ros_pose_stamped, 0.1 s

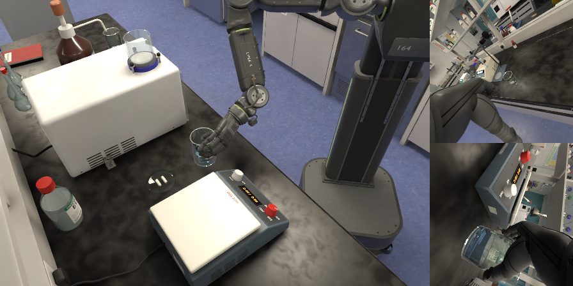R 376 -589 98, 14 -87 -47, 99 16 -1, 65, tips 14 1 105, 18 79 106, 3 79 105, -11 78 102, -24 82 89. L 569 -5 292, 0 0 -100, -100 0 0, 81, tips 13 10 103, 18 -89 104, 3 -90 105, -11 -90 102, -24 -88 86. Camera 1013 -404 789, -68 -16 -72, -18 98 -5
right_pose: {position: {x: 0.3755, y: -0.5892, z: 0.0977}, orientation: {x: 0.555, y: 0.655, z: -0.334, w: 0.390}}
right_gripper: {position: 0.0649}
right_thumb: {thumb_x: 0.0144, thumb_y: 0.0014, thumb_z: 0.1050}
right_index: {index_x: 0.0179, index_y: 0.0787, index_z: 0.1058}
right_middle: {middle_x: 0.0034, middle_y: 0.0791, middle_z: 0.1054}
right_ring: {ring_x: -0.0106, ring_y: 0.0784, ring_z: 0.1023}
right_little: {little_x: -0.0236, little_y: 0.0818, little_z: 0.0891}
left_pose: {position: {x: 0.5688, y: -0.0046, z: 0.2922}, orientation: {x: 0.708, y: -0.706, z: -0.002, w: 0.000}}
left_gripper: {position: 0.0806}
left_thumb: {thumb_x: 0.0126, thumb_y: 0.0103, thumb_z: 0.1033}
left_index: {index_x: 0.0177, index_y: -0.0890, index_z: 0.1043}
left_middle: {middle_x: 0.0033, middle_y: -0.0895, middle_z: 0.1052}
left_ring: {ring_x: -0.0105, ring_y: -0.0901, ring_z: 0.1021}
left_little: {little_x: -0.0237, little_y: -0.0879, little_z: 0.0857}

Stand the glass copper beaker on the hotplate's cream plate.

right_pose: {position: {x: 0.4056, y: -0.5827, z: 0.1548}, orientation: {x: 0.532, y: 0.672, z: -0.321, w: 0.404}}
right_gripper: {position: 0.0499}
right_thumb: {thumb_x: 0.0118, thumb_y: 0.0234, thumb_z: 0.1040}
right_index: {index_x: 0.0168, index_y: 0.0667, index_z: 0.1059}
right_middle: {middle_x: 0.0034, middle_y: 0.0744, middle_z: 0.1053}
right_ring: {ring_x: -0.0106, ring_y: 0.0734, ring_z: 0.1028}
right_little: {little_x: -0.0229, little_y: 0.0808, little_z: 0.0895}
left_pose: {position: {x: 0.5686, y: -0.0042, z: 0.2923}, orientation: {x: 0.708, y: -0.706, z: -0.001, w: 0.000}}
